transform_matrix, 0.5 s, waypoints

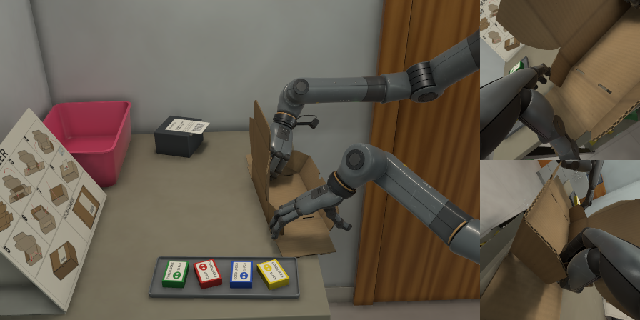R 636 -91 800, 39 19 -90, -28 96 8, 0, tips 16 37 122, 24 50 123, 6 51 122, -13 57 119. L 479 137 807, -1 -1 -100, -97 -25 1, 96, tips 17 35 107, 32 -129 106, 6 -131 108, -20 -130 104. Base. Camera 315 1142 1577, 27 -82 -50, -95 -30 -3
right matrix: -0.878 -0.282 0.388 0.636 -0.222 0.956 0.192 -0.091 -0.425 0.082 -0.902 0.800; gripper: 0.000; thumb: 0.016 0.037 0.122; index: 0.024 0.050 0.123; middle: 0.006 0.051 0.122; ring: -0.013 0.057 0.119
left matrix: 0.254 -0.967 -0.013 0.479 -0.967 -0.254 -0.009 0.137 0.006 0.015 -1.000 0.807; gripper: 0.096; thumb: 0.017 0.035 0.107; index: 0.032 -0.129 0.106; middle: 0.006 -0.131 0.108; ring: -0.020 -0.130 0.104
base: 0.000 0.000 0.000

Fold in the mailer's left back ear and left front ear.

right matrix: -0.879 -0.284 0.382 0.637 -0.228 0.956 0.186 -0.091 -0.418 0.076 -0.905 0.785; thumb: 0.022 0.073 0.102; index: 0.023 0.032 0.113; middle: 0.006 0.044 0.118; ring: -0.014 0.056 0.119
left matrix: 0.418 -0.908 0.026 0.464 -0.908 -0.418 0.004 0.101 0.007 -0.025 -1.000 0.801; thumb: 0.017 0.033 0.109; index: 0.031 -0.127 0.108; middle: 0.006 -0.130 0.109; ring: -0.020 -0.127 0.107
